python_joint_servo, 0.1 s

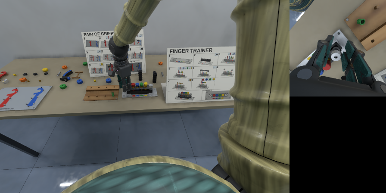R joints 151 4 22 115 -21 -41 105, 644 -64 78, 0 1 -100, 94 33 0, 31. Torso joints 422. Base. Head -17 46. Camera 127 -25 512, 66 -20 -72, -29 -96 0
arm.servo_j([2.632, 0.074, 0.388, 2.001, -0.375, -0.717, 1.834])
arm.gripper.move(0.031)
torso.move(0.422)
base.move(0.000, 0.000, 0.000)
head.move(-0.299, 0.801)

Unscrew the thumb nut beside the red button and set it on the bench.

arm.servo_j([2.657, -0.028, 0.307, 1.977, -0.178, -0.696, 2.164])
arm.gripper.move(0.039)
